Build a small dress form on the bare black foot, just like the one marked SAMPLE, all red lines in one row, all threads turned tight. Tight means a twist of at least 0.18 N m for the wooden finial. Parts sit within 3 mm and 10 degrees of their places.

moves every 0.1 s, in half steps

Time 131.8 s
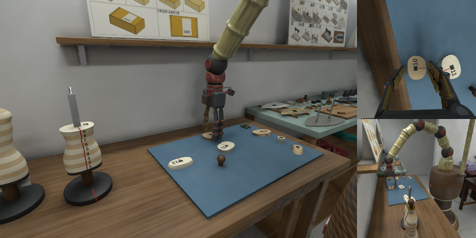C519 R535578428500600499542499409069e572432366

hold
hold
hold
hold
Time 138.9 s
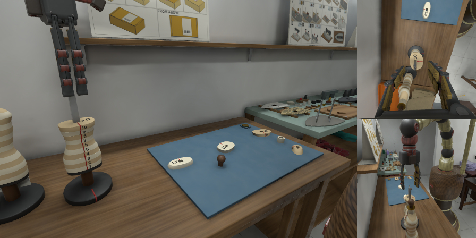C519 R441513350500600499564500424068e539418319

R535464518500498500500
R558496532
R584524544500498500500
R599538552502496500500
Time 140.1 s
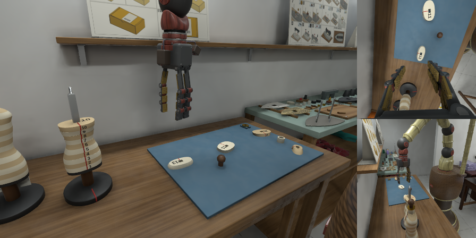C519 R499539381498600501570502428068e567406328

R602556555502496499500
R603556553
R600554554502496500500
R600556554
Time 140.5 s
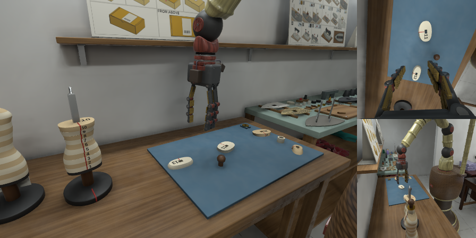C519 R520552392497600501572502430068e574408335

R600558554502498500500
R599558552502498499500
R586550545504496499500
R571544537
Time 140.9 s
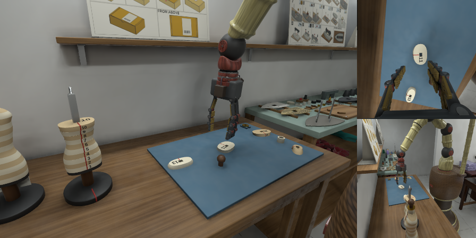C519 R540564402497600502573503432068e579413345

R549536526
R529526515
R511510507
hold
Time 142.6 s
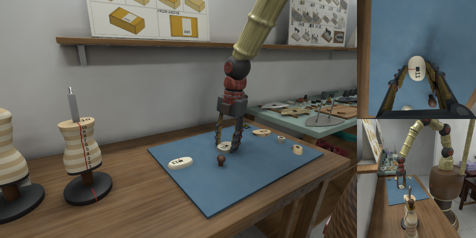C519 R545578405498600502573503432054e578421354

hold
R499476498500502500500
R493454494500508500500
R469434483500528502500
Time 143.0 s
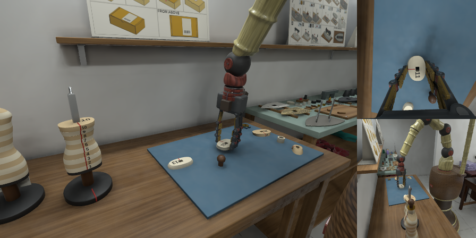C519 R545574404498600502572503430053e579418351

R446428469500550502500
R427428460500564500500
R420432457498570500500
R418434456498572501500
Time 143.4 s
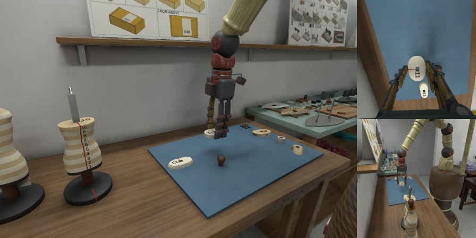C519 R530559397499600504535504406053e576411341

R418434456498572501500
R418434454498572501500
R418434454498572501500
R420436455498572501500
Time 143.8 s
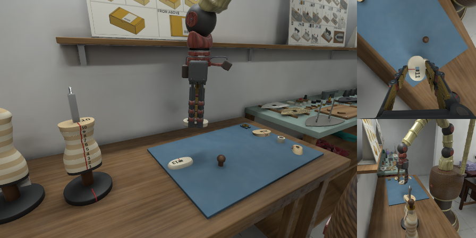C519 R512546387501600504482504402053e572407332

R420436457498572501500
R420438457498574501500
R420438457500574502500
R420440455498572501500
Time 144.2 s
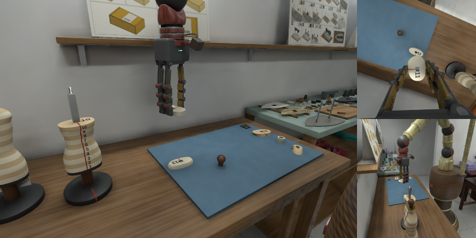C519 R494533379502600503433504426053e566406327

R420440455498572501500
R420440457500572502500
R422440455500572502500
R422440455498572501500
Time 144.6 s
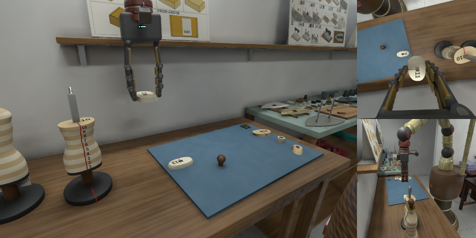C519 R476521369504600502404504471053e559407323

R420440457498572501500
R420442455498572501500
R422446455500572502500
R424456456500572502500
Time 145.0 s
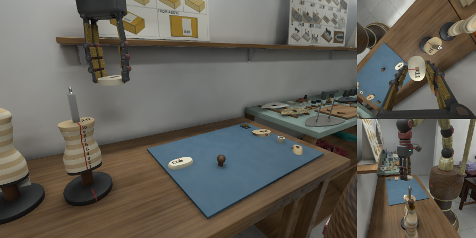C519 R460510361504600500402504518053e550410321

R427470454500572502500
R430490457500568502500
R441504462500560502500
R459512472498542501500
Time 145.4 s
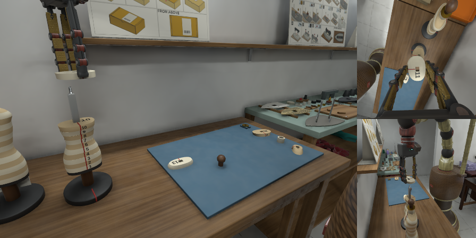C519 R443506351504600499427504568053e540417319

R477514482500524502500
R494508492500512502500
hold
hold
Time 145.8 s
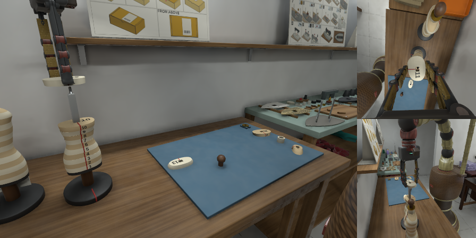C519 R439509349503600498436504577053e537420319

hold
R507502504
R511506507
R511512505
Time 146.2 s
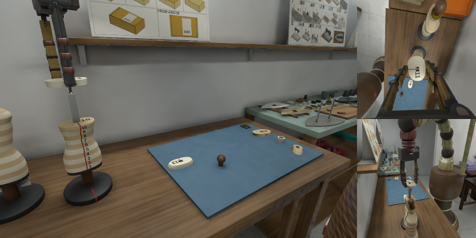C519 R440510349503600498436504576053e538420319

R508514502
R504520499
R502520499
R504522499
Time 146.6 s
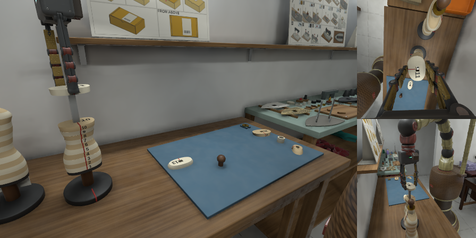C519 R440515350503600498436504576053e537420320

R504526499
R504542499
R504556499
R502554500
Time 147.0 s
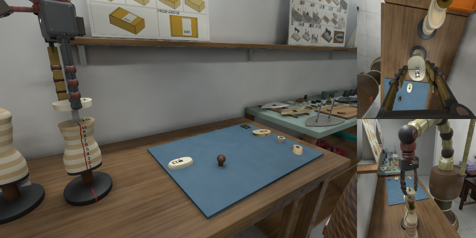C519 R440524350503600498436504576053e535423320

R502542500500500500512
R504526499
R504516499
R504504499
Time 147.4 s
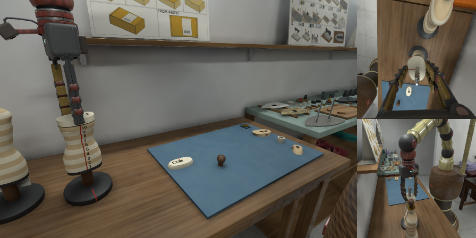C519 R440531350503600498436504576054e534426321

hold
hold
hold
hold
hold
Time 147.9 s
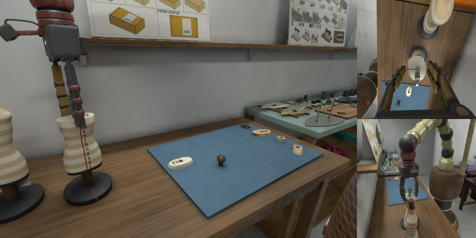C519 R441532350503600498436504576065e534426321

R504474499
R504448499
R504418499
R506406499
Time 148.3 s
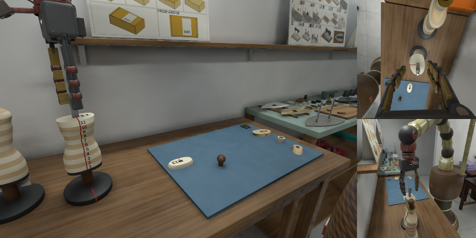C519 R441520350502600498436503576065e536422320

R513416505500498500500
R529446515500494500537
R558480534500488500500
R585504551500482500500
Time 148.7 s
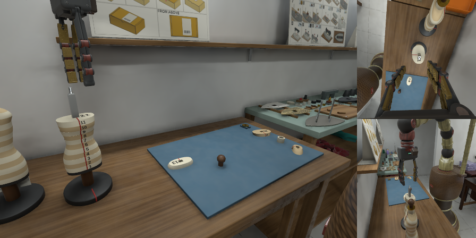C519 R449511355502600498431503572066e543415320

R603522561500478500500
R608530564500476500500
R610536565502476499500
R610538565502476499500
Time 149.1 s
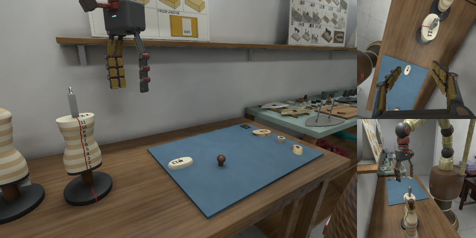C519 R472519368502600499419503559095e556408324

R611536563502476499500
R610536565500476500500
R610538565500476500500
R610540565502476499500
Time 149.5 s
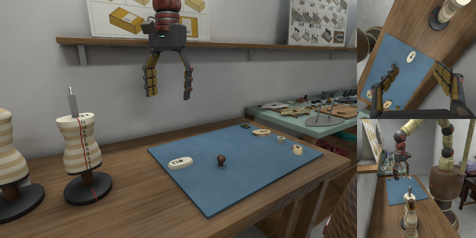C519 R496527382501600499410502543103e567405328

R610540565502476499500
R608540564502478499500
R608542564502478499500
R610540565502476500500
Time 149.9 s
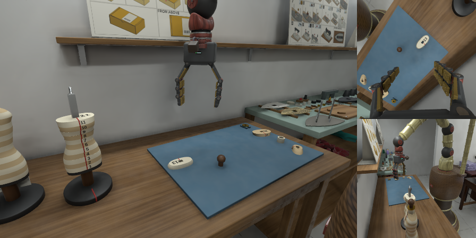C519 R519537396501600499403501526102e576405333

R610540565502476500500
R610540565502476499500
R608540564502476499500
R608542564502476499500
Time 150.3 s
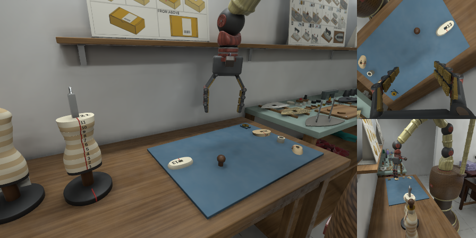C519 R543546409500600500400500508102e583407341

R608542564502478499500
R610542565502478499500
R610542567502476499500
R608544564502476499500
